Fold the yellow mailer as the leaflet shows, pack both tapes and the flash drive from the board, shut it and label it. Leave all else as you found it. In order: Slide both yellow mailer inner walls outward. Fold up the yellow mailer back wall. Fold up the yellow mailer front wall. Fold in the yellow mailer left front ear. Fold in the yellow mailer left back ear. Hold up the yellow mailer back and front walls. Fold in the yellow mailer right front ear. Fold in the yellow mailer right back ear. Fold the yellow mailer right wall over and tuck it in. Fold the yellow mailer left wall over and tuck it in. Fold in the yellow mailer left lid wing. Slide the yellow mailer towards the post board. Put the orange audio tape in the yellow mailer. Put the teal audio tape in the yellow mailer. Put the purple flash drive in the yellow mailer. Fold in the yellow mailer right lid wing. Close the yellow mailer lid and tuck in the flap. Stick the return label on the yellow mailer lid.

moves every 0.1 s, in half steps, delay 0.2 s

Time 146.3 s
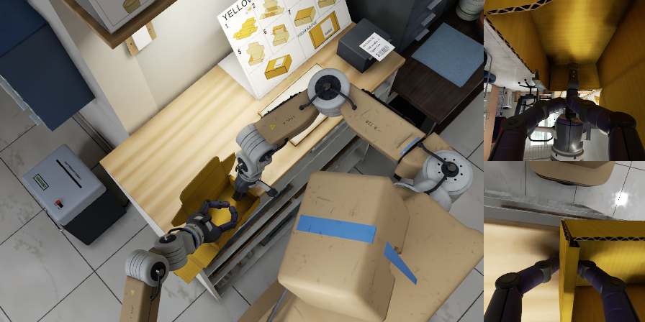C565 R476832376484599500436490424003t500488644i500508644e530738397 L466812356552557563423500564014t500518645i500486645e418777259

Rt500495501i500505501
Rt500479502i500521502
R502496500t500470503i500534503
Rt500464503i500539503
Rt500467501i500524501
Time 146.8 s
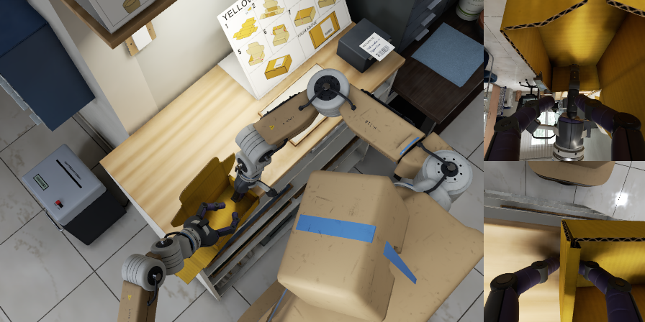C565 R475831376484599500436490424029t500478643i500523645e530738397 L466812355553557563423500564024t500521646i500480647e418777259

Rt500475499i500504500
R506506502t500481499i500494500
Rt500489500
Rt500496501
Rt500499502i500498501
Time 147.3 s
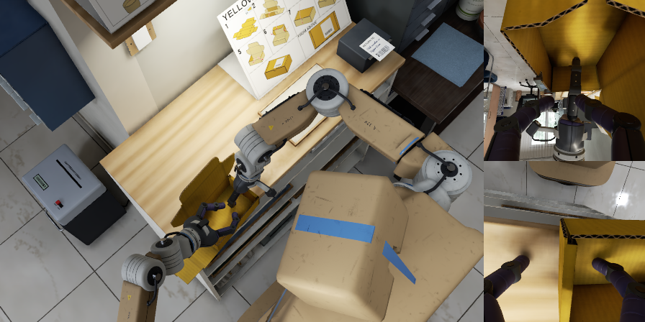C565 R475831376485599501436491424076t500447644i500540646e529738396 L466812355553557563424500564024t500521646i500480647e418777259

R506504504500500500500t500502502 L500498494
R508498503506500494500t500504502 L481498467
R508494503509500487500t500505502i500499500 L463496439
R504492500507500489500t500507501 L454496423
Rt500509500 L452498419
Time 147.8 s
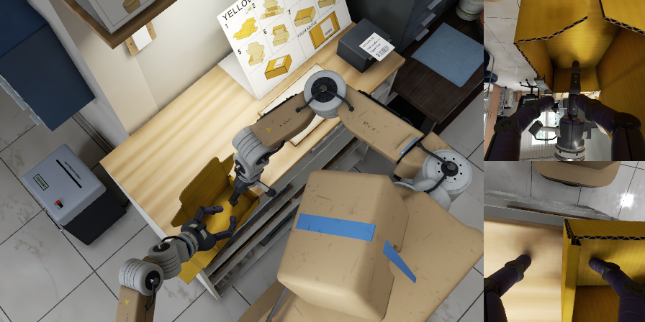C565 R476831377490599505436497423071t500451646i500539647e527737393 L462812349553557563423500564024t500521646i500480647e417776252

R502492498t500508499 L452498421
R502488498500506500500 L454500425496496496500
R502490496498530500500 L473512434483476481500
R502494494498554500500 L494524442469454466500
R501500490498568500500 L502528450465442459500
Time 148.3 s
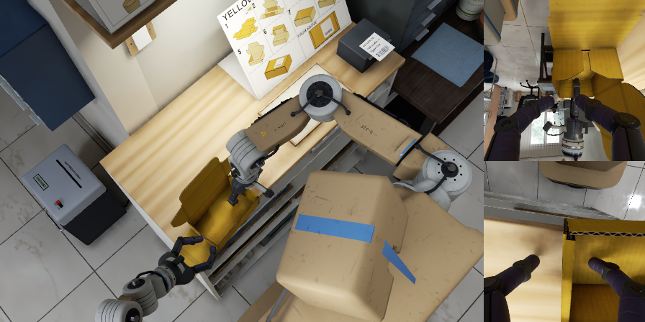C565 R476829376493600506430500429060t500461646i500538647e525736392 L450813330551558564419507559024t500521646i500480647e415769230

R499504486500572502500e484510479 L502528450467440456500
R499510484500566500500e480496471 L500528448468440454500
R499514486500552498500e480494469 L500532450470440454500
R499518492500530500500e484504479 L499538458472440452500
R504520498 L500546468474440452500
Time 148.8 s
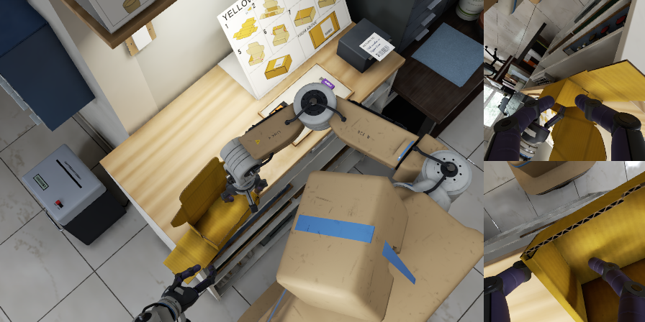C565 R475831373497600508402499478059t500461646i500537646e521737386 L450821317539560570414551504024t500521646i500480647e420766214

L499556484478440452500
R508516503500500496500i500504502 L500558496481446455500
Ri500504503 L500538500488466471500
L502512500
Ri500505504 L502498500500498500500
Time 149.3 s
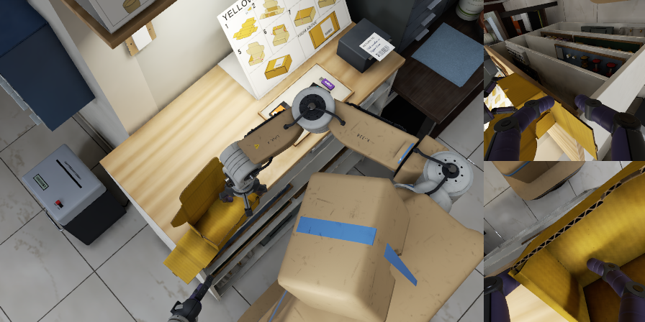C565 R475831372496600508401498483057t500462646i500536644e521737386 L449834312529560575448575459024t500521646i500480647e426770209

hold
Rt500500501i500506504
Ri500507504
Ri500508504
L502496504
Rt500499500i500509504
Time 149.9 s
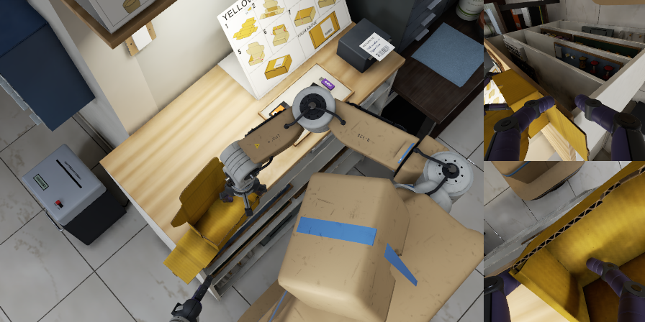C565 R475831372496600508402497483057t500462646i500535645e521737386 L449834312528560575449575459024t500521646i500480647e426770209

Ri500510504
hold
Ri500511504
Ri500512503
L485498513
